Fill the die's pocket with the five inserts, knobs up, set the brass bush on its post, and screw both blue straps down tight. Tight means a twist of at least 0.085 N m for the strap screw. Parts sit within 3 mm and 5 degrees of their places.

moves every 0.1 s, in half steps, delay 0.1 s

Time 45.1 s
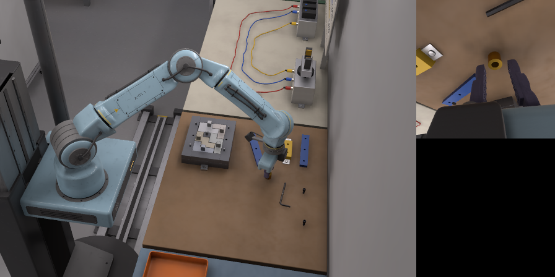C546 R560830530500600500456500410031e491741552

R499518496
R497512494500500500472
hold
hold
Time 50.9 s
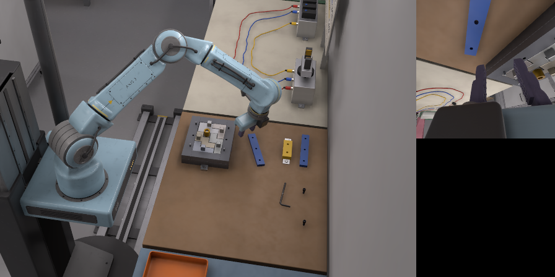C546 R547816563485597521418500443039e478733566

R593498490525552510500
R594498488529554509500
R597500488532554506500
R598508490534552502500
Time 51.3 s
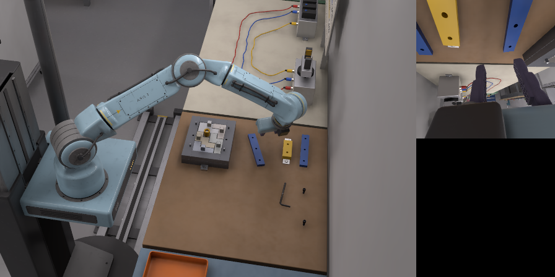C546 R567816561490589544402499480039e493746553

R598518490534552499500
R598530490536552495500e540574451
R594538488536550492500
R576538491529540493500
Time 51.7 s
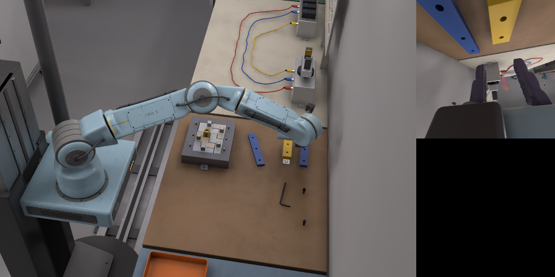C546 R591822558515573567402500522039e505765538

R554532492520530493500
R530522497512516495500
R511512501504506496500
R503504500
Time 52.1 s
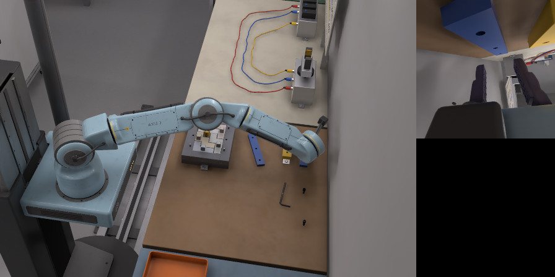C546 R598827557526566571406499535039e507771534

hold
hold
hold
R499508501
R497516503
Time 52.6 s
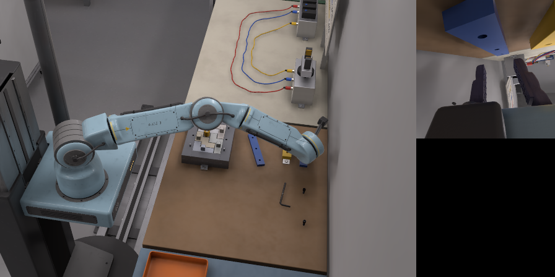C546 R598827557527566571407500536039e507771534

R497524503
R497524500
R497520500
R493512501500500500493
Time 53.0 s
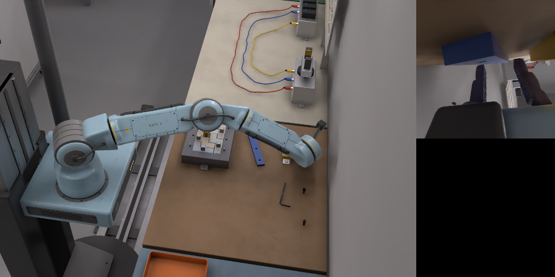C546 R597832557527565571407500536039e507773535

R490506504
R487502504500500500492
R487500504
R488500505500500500470
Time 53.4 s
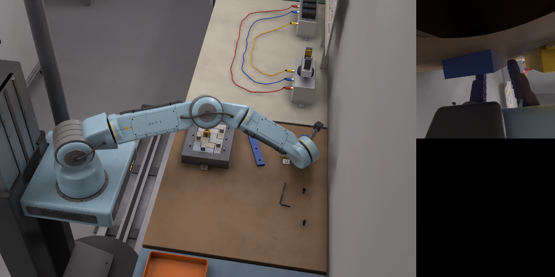C546 R595833557527565571407500536031e506771536

R493500504
hold
hold
R500500500
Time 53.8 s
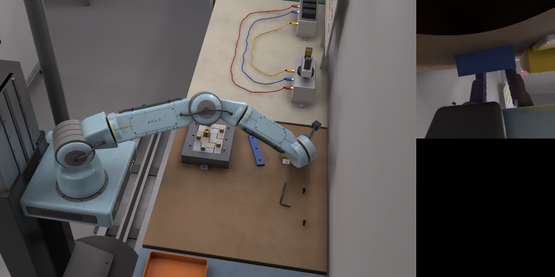C546 R594833558527565571406500535026e506769538

R500496500
R500486500
R494462500
R483440499500498500500e486452515
R456428502500496500500
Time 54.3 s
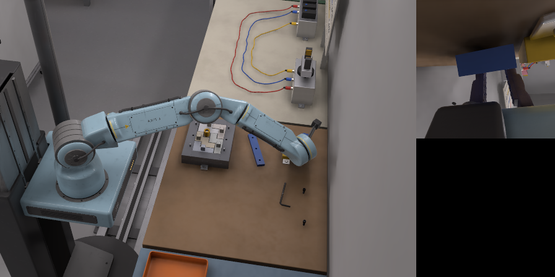C546 R593828558527565571407500536026e504763540

R429428505500494500500
R402440504501492501500
R388464504500490503500
R382484506500488503500e448418525
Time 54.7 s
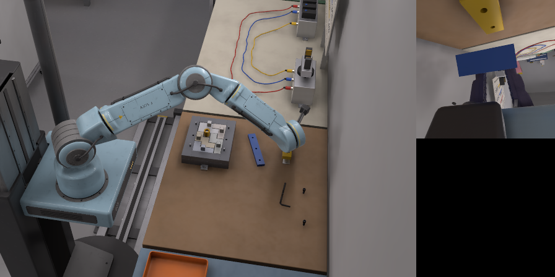C546 R579816559525565571405501532026e497746545

R381494508500488500500e449430521
R384500505500490500500e453436513
R382502503501490501500e453440507
R385504506500490503500
